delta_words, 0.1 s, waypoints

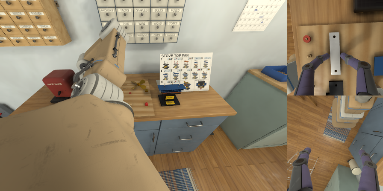R 330 266 -132, 0 100 0, -42 0 91, 126, tips 0 -74 146, 0 74 147. L -364 493 454, -26 97 -2, -7 1 100, 28, tips 0 23 146, 0 -22 146. Base. Head 65 42. Camera 520, 0 67 74, 100 0 0

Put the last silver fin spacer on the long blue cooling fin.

R right 0 L right 0 tipaway 0 close 10t500494500i500505500 B500500500 E498500
